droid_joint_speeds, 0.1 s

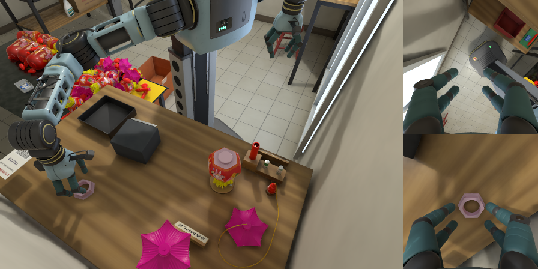R joints 116 124 -113 85 76 -88 -10, 187 -679 854, 0 0 -100, 90 -44 0, 51, tips 19 -34 131, 19 34 131, -19 34 131, -19 -34 131. L joints 112 38 -90 134 -68 88 -34, 287 75 1026, 0 0 -100, -63 -78 0, 42, tips 19 29 131, 19 -29 131, -19 -29 131, -19 30 131. Torso joints 673. Base. Camera 671 -593 1465, -49 40 -78, 64 77 -1

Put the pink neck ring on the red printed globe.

[0.06, -0.05, -0.33, -0.15, 0.03, 0.29, -0.03, 0.63, 0.000, 0.000, 0.000, 0.000, 0.000, 0.000, 0.000, 0.000, 0.000, 0.000, 0.000, 0.000, 0.00, 0.00, 0.00, 0.00, 0.01, 0.00, 0.00, 0.62, 0.000, 0.000, 0.000, 0.000, 0.000, 0.000, 0.000, 0.000, 0.000, 0.000, 0.000, 0.000, -0.002, 0.000, 0.000, 0.00]
